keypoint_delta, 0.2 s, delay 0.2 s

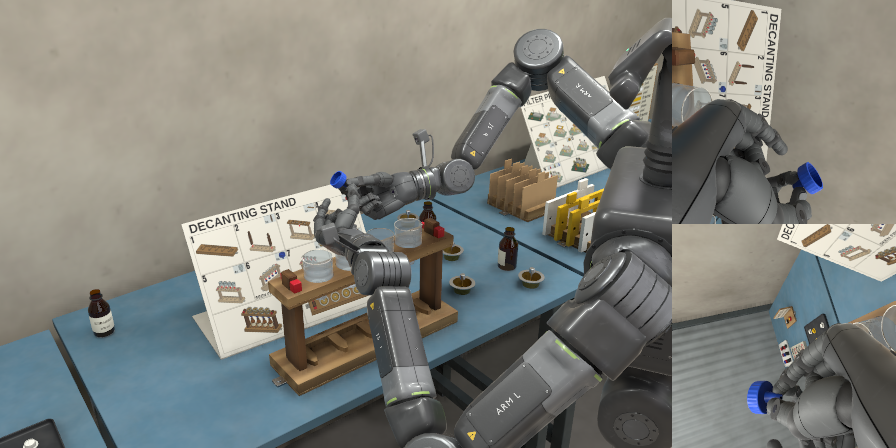R 1 509 1156, -66 -42 -63, -71 62 33, 0, tips 15 40 124, 16 57 125, 7 45 63, -10 43 56, -22 42 51. L -17 513 1111, 11 -43 90, 74 -57 -37, 31, tips 15 -15 124, 15 -78 125, 6 -44 74, -10 -40 66, -21 -39 60. Base. Camera 910, -2 45 89, 100 4 0

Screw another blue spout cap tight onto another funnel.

R501502496504502495503500496t502510496i501490496m500499501r500499500l501500500 L500500500503497498497502502t500501500m500500499r500500500l500500500 B500500500
